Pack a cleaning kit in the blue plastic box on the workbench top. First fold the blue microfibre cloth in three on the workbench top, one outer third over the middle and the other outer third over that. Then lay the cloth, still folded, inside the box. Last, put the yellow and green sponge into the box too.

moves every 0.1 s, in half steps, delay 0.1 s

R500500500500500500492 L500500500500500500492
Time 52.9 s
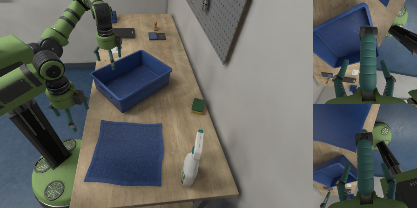C548 R430640355500600500437500422102e373600318 L450638438500600500437500422102e415589498

R502512493502506496500 L491510481490510507500
R507528483506518489486 L476524452475526514486
R510546472508528482500 L462536424461540522500
R512554468510532478494 L454544407453548526494
R512558465510534478500 L451544401449550530500
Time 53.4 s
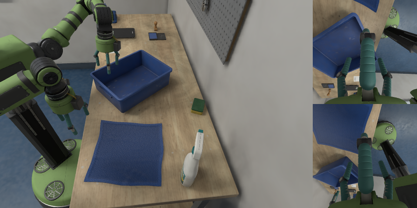C548 R431644353506600502430506429085e371602315 L446641431492599487428485433084e418594499

R512558465510534478494 L450544402449552530494
R510552469510532481500 L454540415453546526500
R510542475509526484500 L464532430462538521500e545584484
R507534481506520486500 L473524446469530517500e531552483
R507528483505516488500 L478520452474526516500e521514484
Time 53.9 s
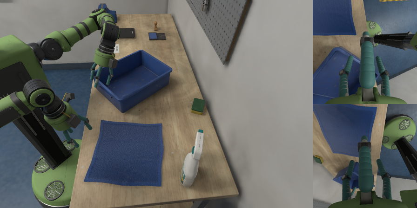C548 R433655346522597506418521447075e364610303 L437650412465586463416454470074e431616497

R505528485503516489494 L484520455477524513495e512474484
R507530483505518488500 L490524447477524510500e514438471
R507534481505520488500 L499526439477526504500
R507536478506520486500 L512532427482524495497
R507538478508520488500 L537540413493520477500
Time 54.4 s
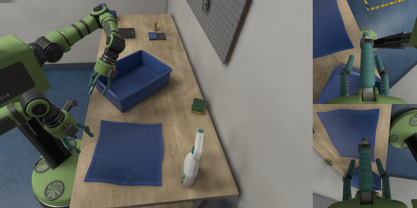C548 R435661343530595506415529457069e361613300 L435654403454578458417446490067e434609493

R508538479508520488495 L562548401502516460500
R507536481506518489500 L581550395507512448500
R507536481505518488500 L589552393509510444495
R507536481503518489500 L595548393510510442500e530448360
R508536482505518488495 L598548396510508442500e527468363
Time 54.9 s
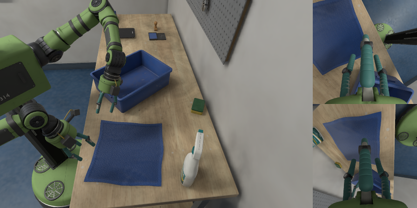C548 R436668339538592505413538470064e357618296 L448663384472589464405470499061e442591470

R507536483505518488500 L600546396510508442497e525490370
R507536481505518488500 L600546396509508441495e525510375
R507536483506516489497 L600544396509508441500e525526381
R508536482506516489495 L599542395509508441497e524544387
R507536483505518490500 L600542396510508442500e531578400
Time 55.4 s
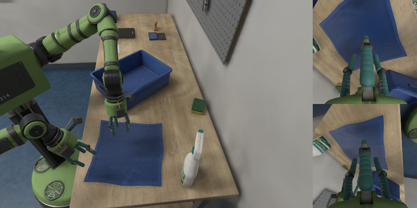C548 R437675335546589503413546482054e354623294 L467673364506596472400508505054e447589444

R505532485503516489500 L588534413508506449500e530588425
R503522489 L561522445503502465500e524572457
hold
hold
L506496500
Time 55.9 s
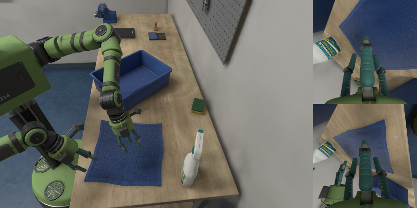C548 R439680333551586501415551490054e352628293 L480679351529592475406532510053e452602430

hold
hold
L503498500
L505494503
L508484509500498497500
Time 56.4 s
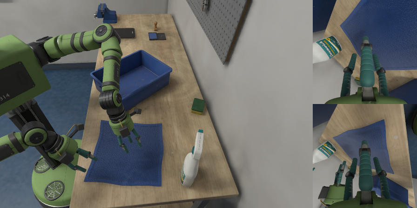C548 R438680333551586501415551490054e352628293 L480678351530592475406533509053e452603430

L511476515e495482512
L516466521499496496500e490468519
L520458528497494494500e489462526
L524448535495492494500e485456535
L525440542495492494500e482452540
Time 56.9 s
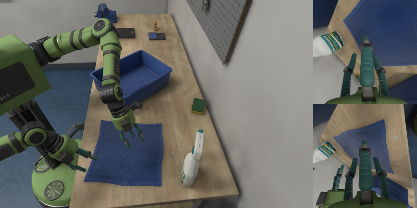C548 R438680333551586501415551490054e352628293 L483673354533591475407536507053e451599433

L527434551495490494500e478446547
L527428557492488494500e473442554
L526424562492486494500e468442561
L522420569489484494500e464444567
L519418575486482496500e459446574
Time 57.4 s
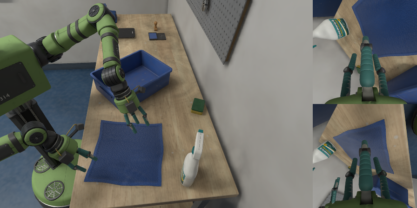C548 R438680333551586501415551490054e352628293 L488659365539588473408540498053e447588443

L514418579485482498500e453450580
L508420581482480500500e449454584
L501424582480480502500e447462588
L494428580477480502500e444470590
L487434579474480504500e443480592
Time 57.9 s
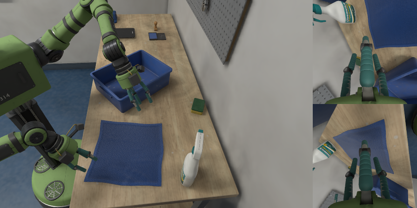C548 R438680333551586501415551490054e352628293 L490643380544584468410540481053e438578459

L480442574471482507500e440488592
L474448567470484508500e441498590
L467454559468486510500e442508588
L462460550467486511500e446516583
L460466542465488512500e449524581
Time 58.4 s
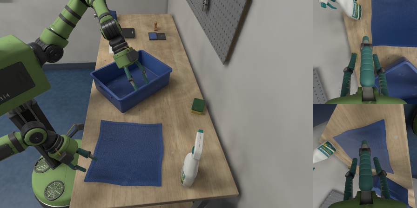C548 R438680333551586501415551490054e352628293 L486632394545578456412530464053e426576477

L456470532464492514500e454530574
L453474523464494514500e460536569
L452478516467496514500e464540562
L451480509468498512500e469542555
L453482502470500514500e475542547
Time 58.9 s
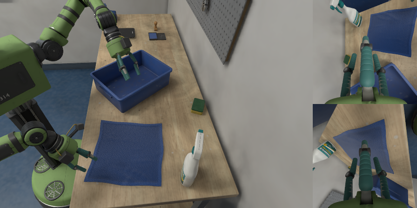C548 R438680333551586501415551490054e352628293 L477626400541569440412512453053e417582492

L455484498471502513500
L456486493474504513500
L459486494477504510500
L462486491478504509500
L468488491483504508500
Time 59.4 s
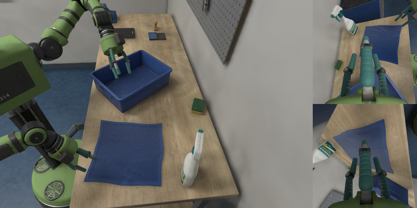C548 R438680333551586501415551490054e352628293 L468623400535559427411496454053e412591501

L474492492486504505500
L481494493488504505500
L485496495
hold
hold
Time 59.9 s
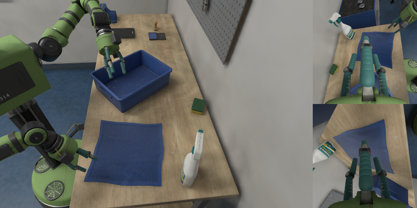C548 R438680333551586501415551490054e352628293 L463621398531554421410489457053e411595504

hold
hold
hold
L524534481499516499493
L547568460497532497500
L568598444497546494500
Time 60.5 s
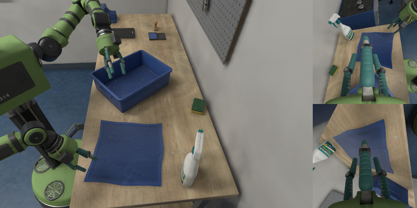C548 R438680333551586501415551490054e352628293 L464623397528553420409489460048e412596504

L578608438497548494500
L577610439497548494500
L570608440497546494500
L549582453497536497500
L526550469
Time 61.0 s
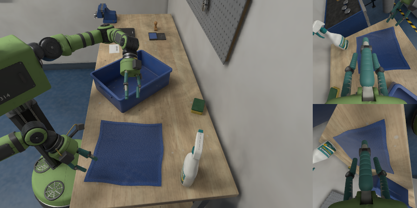C548 R438680333551586501415551490054e352628293 L479643386503551414401492492046e437630492

hold
R499500501
L499500501
hold
hold
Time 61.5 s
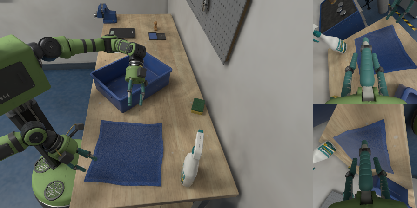C548 R438680333551586501415551490054e352628293 L481648383497551414400492498046e441641484

R503504497501502499492 L511520474511500488500
R502508496501504499500 L520538450522498477500
R502510493503506497500 L527552428530498468500
R503512492502506496500 L531556418535496464500
R503514492502506496500 L533558417535496464500
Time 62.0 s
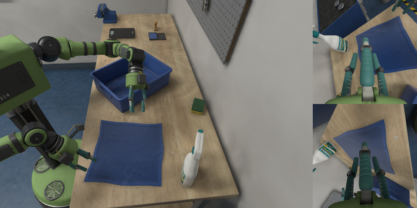C548 R439681333552586501415552492046e351628292 L484653376504560420400504498046e444643478

R502512496502506496500 L534558418536494462500
R502512496502506496500 L533556420535494461500
R502512496502506496500 L533556420535494461500
R502512493502506496500 L533556420535496461500
R502512493502506496500 L533558420536496462500
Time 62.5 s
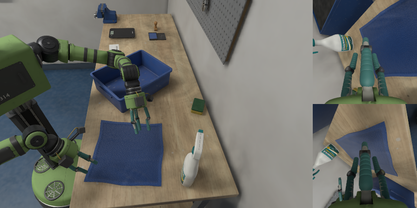C548 R439684331555584499416554496046e350631292 L491666358526575439405532499046e452648454

R502512493503506497500 L533556420536496462500
R502512493502506496500 L531556421535494464500
R502512493 L531556421535494464500
R502512493502506496500 L531556421533496462500
R503512495502506496500 L533556420535496461500
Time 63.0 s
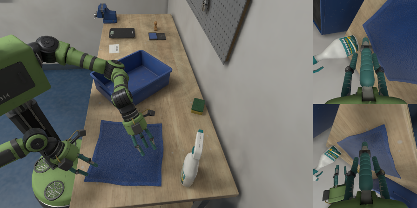C548 R439686330557582498418557500046e349633292 L498677342546578458416554507046e452649431

R503514495502506496500 L533556420536496462500
R503514495502506496500 L533556420536496462500
R503512495 L530554425535496464500
R502508496501504499500 L521538446524498473500
R500504497501502499500 L510522469
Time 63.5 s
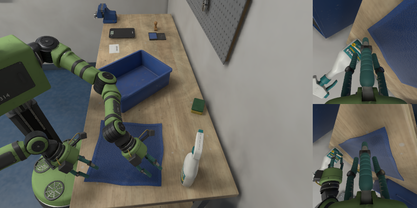C548 R440689329558581497419558504046e349635292 L504688327566572477431570520046e444647406

hold
hold
L500502503500500500500
L500502500
hold
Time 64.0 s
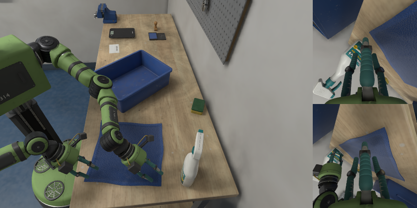C548 R440689329559581497419559505046e349636292 L504688326568570479433571521046e443647404

hold
hold
R499516499 L506518500500498500500
R499534496499498499500 L510536499
R499552496 L510554499
R499558496 L506558500
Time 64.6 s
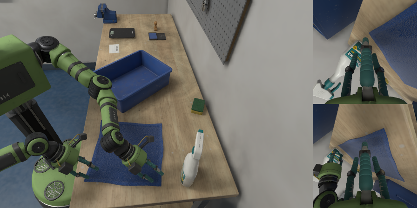C548 R440692328559581497419559504046e348638292 L505692325568571480433571521046e441649402

R500552500 L503552500
R499540501 L500540500
R499524501 L500524500
R500512500
hold
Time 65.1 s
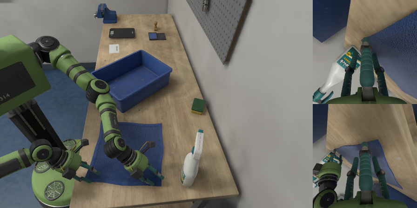C548 R440700328559581497419559503046e348642293 L506700325568571480432571520046e439651401

hold
hold
R500504500 L500504500
R500506500 L500508500
hold
hold
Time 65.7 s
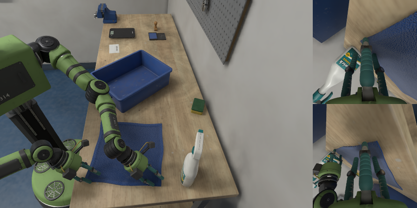C548 R440701328559581497420559503046e348643293 L506700325568570480433571520046e439651401

hold
R501506499
R500508500
R498510504 L500508506
R497510508500500503490e504498502 L498510510499498501490
R494510511e504498502 L499510514
R495512512500500503484e505500503 L499512517500498503480
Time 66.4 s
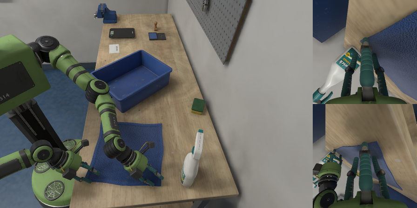C548 R440701329559580497420559504041e348643293 L505701326568570479433571520046e439652401

R496512514 L502512517
R496510514500500500490 L502512514501500501490
R495512515 L502514517
R496512514 L503512516
R498512513
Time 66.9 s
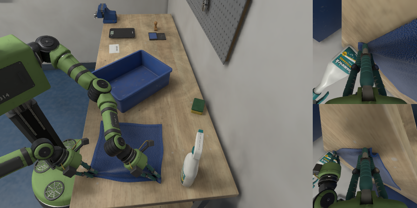C548 R439702331559581497419559503016e349643293 L505702328568570479432571520015e441653405

hold
hold
R498512504500500503492 L505510506501500501492
hold
hold
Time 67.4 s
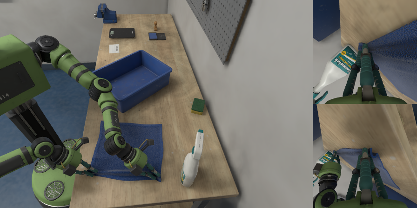C548 R438703332560580497420560503013e349644294 L505702329568570479433571520015e441654406

R500510503
L505510506
R500510503503500503497
hold
hold
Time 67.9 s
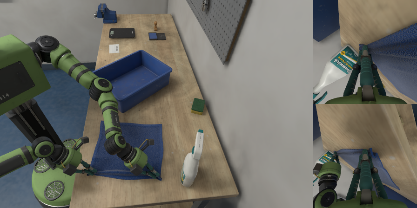C548 R438703333559580497420560503007e349644294 L505702330568570479432571520007e442654407

hold
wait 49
R502482511 L508482515
R504456526 L508458527e526484535
R507438547 L512440549e539478559
R508434566 L511438563
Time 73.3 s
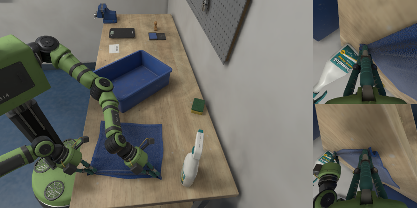C548 R438701334559581497419559504007e350643294 L505701331567571479432571520007e443653409

R507452580 L510452580
R508474590 L509474588
R509502591 L511502590
R511526587 L512526586
R509552573 L512548573
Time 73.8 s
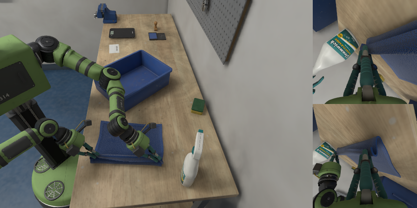C548 R440692349559581497419559504007e359640299 L507693345568571479432571520007e450652425

R505566557500500500509 L508562557500498500509
R504554537 L505552539
R502534523500500500520 L504532523500500500525
R501512516 L502510517
R499504517500500500517 L503500521500500500536
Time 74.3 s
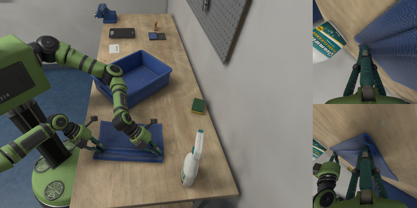C548 R442701360559581497419559503031e365647307 L508701356568570479432571520009e450655435

R502476536 L502474536
R504448555501500501504 L503450554503498503512
R509434578 L506438581504492510500
R510440598 L506440602505484520500
R511462611 L506462618505476530500
